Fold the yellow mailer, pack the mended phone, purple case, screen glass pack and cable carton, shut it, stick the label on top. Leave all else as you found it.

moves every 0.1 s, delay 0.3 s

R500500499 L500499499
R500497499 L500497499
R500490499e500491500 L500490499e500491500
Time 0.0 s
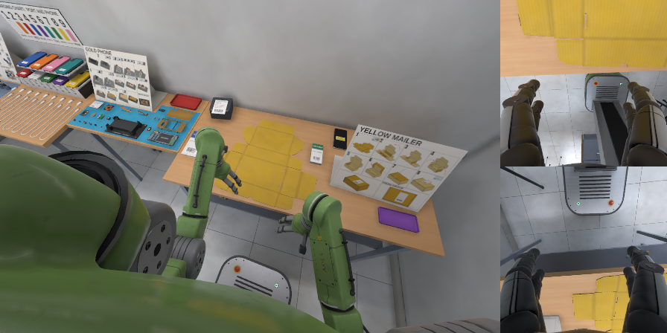C558 R545676288500600500406500534126t518426647i518574647m482574647r482426647e553632213 L471668335500600500594500466126t518574647i518426647m482426647r482574647e459627262 E520558

R500481499e500483500 L500481499e500482500
R500475500e500477501 L500475499e500476500
R500474500e500476501 L500474499e500476500
R500477499e500476500 L500477500e500477500
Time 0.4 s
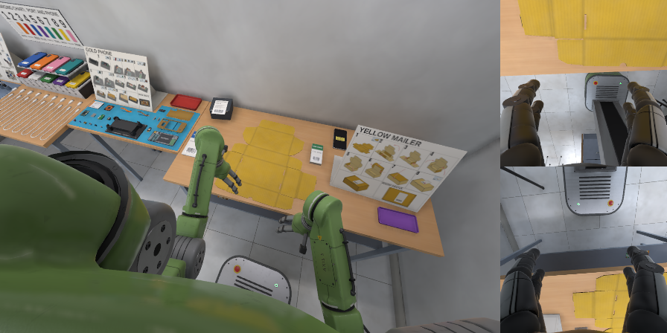C558 R545675287500600500406500534126t518426647i518574647m482574647r482426647e553632213 L471667335500600500594500466126t518574647i518426647m482426647r482574647e459627262 E520558

R500484499e500480499 L500483500e500481500
R500492499
hold
hold
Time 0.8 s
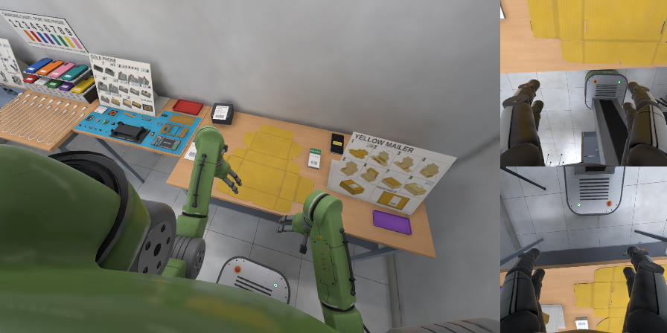C558 R546675288500600500406500534126t518426647i518574647m482574647r482426647e553633214 L471667335500600500594500466126t518574647i518426647m482426647r482574647e459627262 E520558

hold
hold
hold
Re500499500 Le500504501
hold
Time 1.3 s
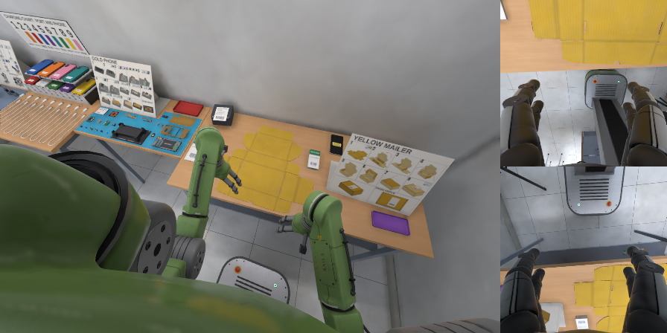C558 R546675288500600500406500534126t518426647i518574647m482574647r482426647e553631213 L471668335500600500594500466126t518574647i518426647m482426647r482574647e459626262 E520558

hold
hold
hold
B501501500
B507508500
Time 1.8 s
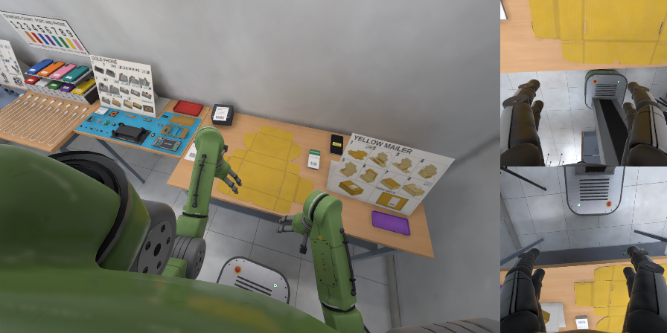C558 R546675288500600500406500534126t518426647i518574647m482574647r482426647e553631213 L471667335500600500594500466126t518574647i518426647m482426647r482574647e459627262 E520558

B516519501
B526531501
R496501506 B533540501
B538545501
B540547502
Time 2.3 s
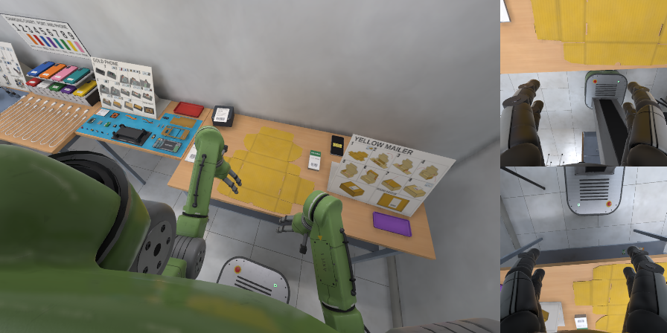C558 R545675289500600501406499534126t518426647i518574647m482574647r482426647e551631216 L470666336499600501594501466126t518574647i518426647m482426647r482574647e458627265 E520558

B538545502
B533540502
B525530501
B516519500
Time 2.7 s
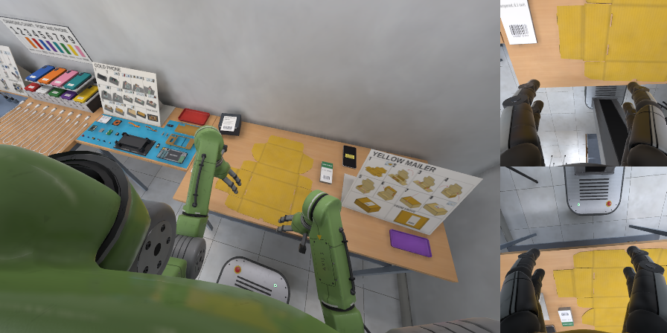C558 R546675287500600500406500534126t518426647i518574647m482574647r482426647e554631213 L471667335500600500594500466126t518574647i518426647m482426647r482574647e460627261 E520558

hold
hold
hold
hold
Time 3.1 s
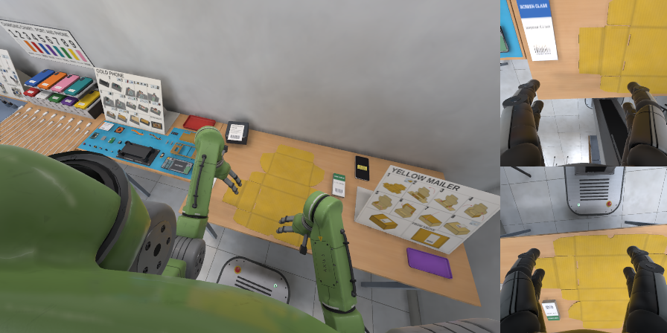C558 R546675286500600499406500534126t518426647i518574647m482574647r482426647e555630210 L472668333500600500594500466126t518574647i518426647m482426647r482574647e461627259 E520558

hold
hold
hold
hold
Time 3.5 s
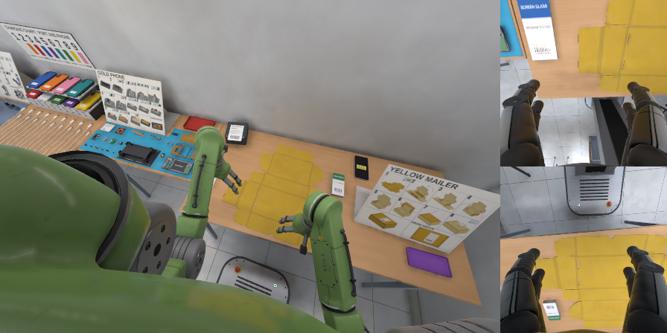C558 R545675288500600500406500534126t518426647i518574647m482574647r482426647e552631214 L471667335500600500594500466126t518574647i518426647m482426647r482574647e459627263 E520558

hold
hold
hold
E488498
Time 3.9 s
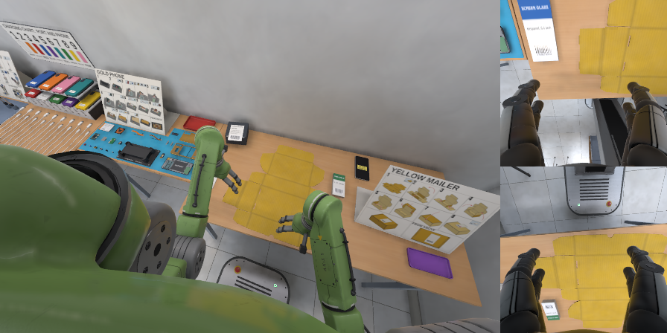C558 R546675287500600500406500534126t518426647i518574647m482574647r482426647e553631213 L471667335500600500594500466126t518574647i518426647m482426647r482574647e460627262 E520558

E463495
E436491
E423490
E432491
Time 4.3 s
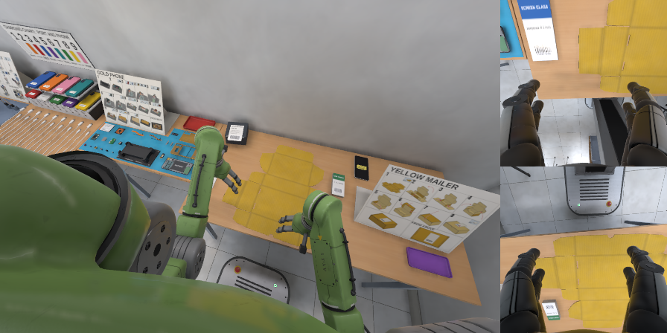C558 R545675288500600500406500533126t518426647i518574647m482574647r482426647e553631214 L470667335500600500594500467126t518574647i518426647m482426647r482574647e459627262 E520558

hold
hold
hold
hold
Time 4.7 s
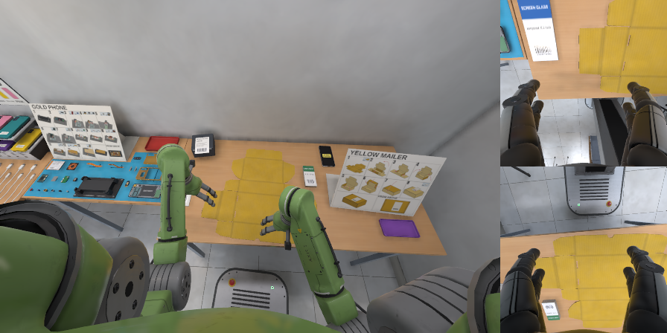C556 R528676297500600500400500507126t518426647i518574647m482574647r482426647e556631227 L444668322500600500600500493126t518574647i518426647m482426647r482574647e452628249 E504556

hold
hold
hold
hold
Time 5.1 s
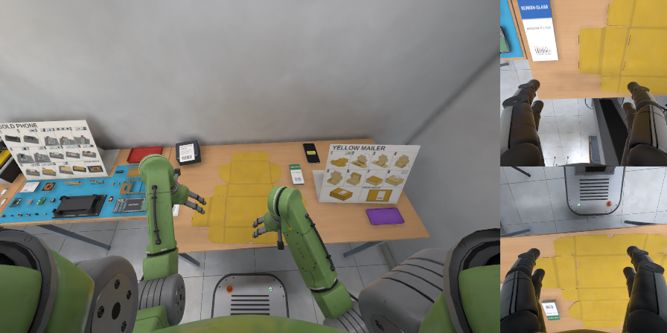C555 R524676299500600500400500500126t518426647i518574647m482574647r482426647e556632231 L437668318500600500600500501126t518574647i518426647m482426647r482574647e451628245 E500555

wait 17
R500514500503519502500t500505500i500495500m500495500r500505500 L514500503500519500500t500495500i500505500m500505500r500495500
R500528501506538503500t500510500i500490500m500490500r500510500e503513493 L527500506500539500500t500489500i500511500m500511500r500489500e501495502
R501535501507548504500t500512500i500489500m500489500r500511500e505509491 L534499507500549500500t500494501i500506502m500506502r500494502e502492502
R501535500508548505500t500510500i500489500m500489500r500511500e505502490 L534499507500549500500t500486503i500521504m500521504r500479504e502495504
R500535499509548505500t500507500i500489500m500489500r500511500e507500488 L535499507500548499500t500500499i500502499m500502499r500498499e502501507
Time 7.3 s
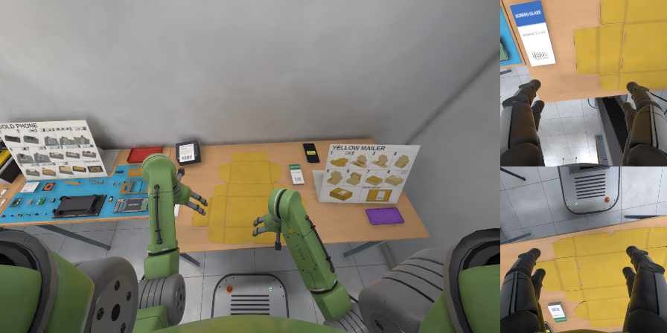C555 R524680299499600502401498517125t518429647i518571647m482571647r482429647e557633231 L441668319500600500599500483126t518571647i518429647m482429647r482571647e451628246 E500555

R498533498508546505500t500505500i500489500m500489500r500511500e508498490 L534500507500548499500t500501499i500499498m500499498r500501498e503501509
R496531497507535507500t500505500i500489500m500489500r500511500 L533502508500548499500t500503498i500494497m500494497r500506497
R494531495506523508500t500506499i500489499m500489499r500511499 L532505509500549499500t500494501i500509501m500509501r500491501
R493529494505514509500t500507500i500489495m500489495r500511495 L530510511500549499500t500480502i500529501m500529501r500471501
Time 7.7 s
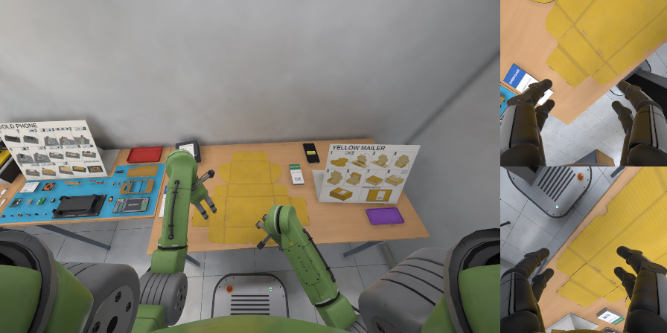C555 R523694300499599513434490574098t518442647i518556647m482556647r482444647e560636225 L455668322499600500565500424103t518561648i518442649m482442649r482558649e452626248 E500555

R492526494504510509500t500508500i500488490m500488490r500512490 L528515512500549500500t500500499i500498499m500498499r500502499
R495516495503506506500t500509499i500488485m500488485r500512485 L527521514500548500500
R498506498t500509495i500496493m500496493r500504493 L525525515500548499500i500483498m500483498r500517498
Rt500509491i500497493m500497493r500503493e500499498 L524529517500548499500e508519517
